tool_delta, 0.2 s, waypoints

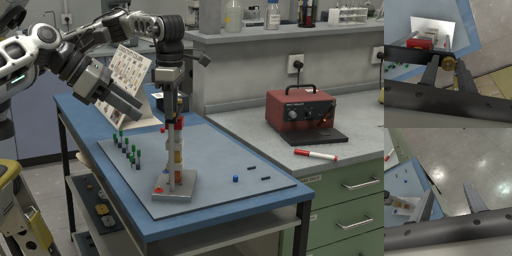R -110 263 826, 78 62 8, 11 0 -99, 55. L -52 348 1069, 0 100 -1, -22 0 -98, 32. Base. Camera 607, 0 34 94, 100 0 0

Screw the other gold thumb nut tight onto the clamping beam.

R500500500500499500500 L500500500501500396500 B500500500
